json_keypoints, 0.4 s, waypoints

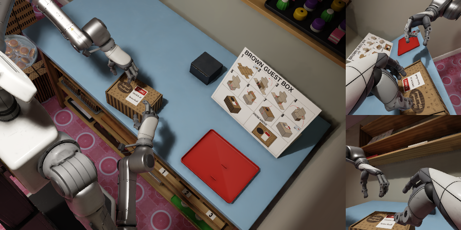R 463 -105 997, 41 80 -44, 75 -2 67, 35, tips 13 16 134, 16 87 135, 7 47 80, -11 43 71. L 526 62 1003, 1 -4 -100, -29 96 -4, 57, tips 13 -15 134, 25 -88 136, 6 -88 136, -11 -88 131. Base. Camera -54 -621 2213, 42 29 -86, 67 -74 8
{"right": {"points": [413.8, -200.5, 1050.4, 442.9, -104.5, 978.9, 484.0, -105.5, 1015.6], "thumb": [12.8, 15.6, 133.9], "index": [16.3, 86.5, 135.2], "middle": [7.0, 47.2, 80.2], "ring": [-10.8, 43.4, 70.9]}, "left": {"points": [524.2, 66.4, 1122.6, 514.4, 98.9, 1001.2, 536.6, 25.3, 1004.1], "thumb": [12.7, -14.7, 134.3], "index": [24.7, -87.7, 135.6], "middle": [6.4, -87.9, 135.6], "ring": [-11.0, -88.3, 131.3]}, "base": [0.0, 0.0, 0.000]}

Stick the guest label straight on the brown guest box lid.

{"right": {"points": [416.8, -221.8, 1071.0, 444.9, -125.8, 998.5, 488.3, -126.9, 1037.3], "thumb": [12.2, 13.1, 133.9], "index": [16.2, 88.8, 135.1], "middle": [7.0, 47.2, 80.1], "ring": [-10.8, 43.4, 71.0]}, "left": {"points": [517.8, 109.1, 1159.5, 506.7, 143.4, 1038.3, 529.6, 67.6, 1040.7], "thumb": [12.5, -14.0, 134.2], "index": [24.7, -88.3, 135.6], "middle": [6.4, -88.5, 135.6], "ring": [-11.0, -88.8, 131.3]}, "base": [0.0, -0.1, 0.000]}
